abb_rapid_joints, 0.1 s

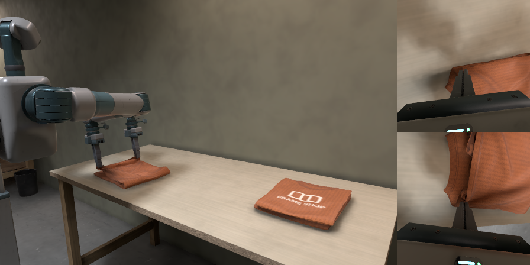R joints 86 -8 -103 97 -93 87 111, 432 134 58, -1 -16 -99, -9 -98 16, 3. L joints 84 28 -98 85 91 -71 -129, 668 110 56, 0 -16 -99, -10 -98 16, 2. Torso joints 710. Base. Camera -356 -1199 503, 76 62 -19, 63 -78 -3
T_ROB_R: MoveAbsJ [85.8,-7.6,-103.1,97.4,-93.1,86.9,111.2], vmax, fine, tool0;
T_ROB_R: g_MoveTo 2.7;
T_ROB_L: MoveAbsJ [84.4,28.0,-98.3,85.3,90.8,-70.9,-128.9], vmax, fine, tool0;
T_ROB_L: g_MoveTo 2.2;
Set_torso [710.3];
Set_base [0.0,0.0,0.0];

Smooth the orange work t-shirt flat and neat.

T_ROB_R: MoveAbsJ [84.6,-10.1,-104.5,94.4,-94.1,86.9,111.1], vmax, fine, tool0;
T_ROB_R: g_MoveTo 0.0;
T_ROB_L: MoveAbsJ [83.4,29.5,-99.0,85.2,90.9,-68.8,-130.7], vmax, fine, tool0;
T_ROB_L: g_MoveTo 0.0;
Set_base [0.0,0.1,0.0];
